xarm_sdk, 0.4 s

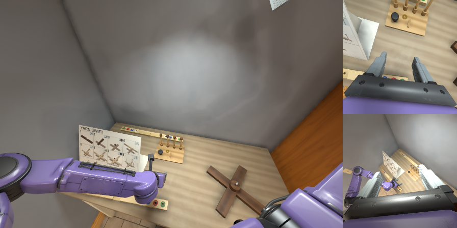R 343 -275 1607, 67 42 -61, 43 -89 -15, 94. L 398 -40 962, 49 -25 -84, -45 -89 0, 66. Base. Camera 132 -27 1565, 74 -24 -63, -31 -95 0
right.set_servo_cartesian([343.3, -275.4, 1607.2, -165.9, -50.8, 14.6])
right.set_gripper_position(850)
left.set_servo_cartesian([398.2, -40.0, 962.3, 179.9, -33.3, -26.6])
left.set_gripper_position(594)
base.move(0.0, 0.0, 0.0)

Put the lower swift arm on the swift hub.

right.set_servo_cartesian([343.6, -274.9, 1607.1, -166.0, -50.7, 14.6])
left.set_servo_cartesian([397.6, 17.2, 926.9, 179.8, -33.2, -10.1])
